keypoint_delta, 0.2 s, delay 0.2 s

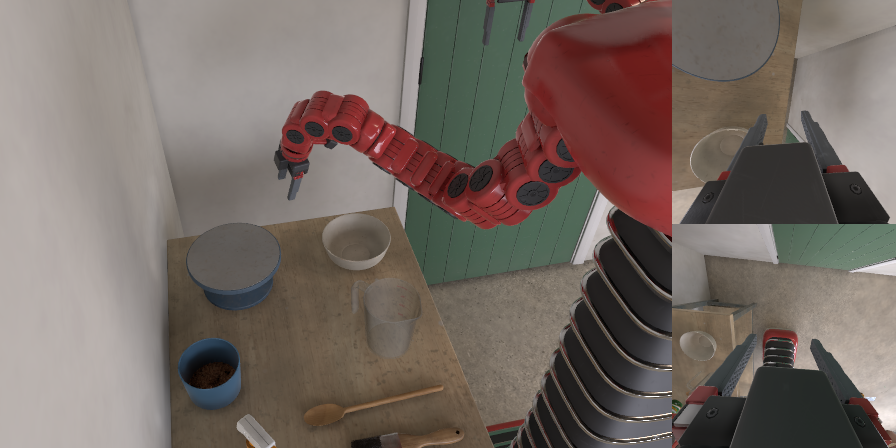R 406 735 1419, 0 100 0, 98 0 21, 80. L -121 967 1140, -20 94 27, -41 -33 85, 50. Camera 2047, 0 69 72, 100 0 0

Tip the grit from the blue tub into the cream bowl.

R500500500500500500500500500 L473517406474501477468494472
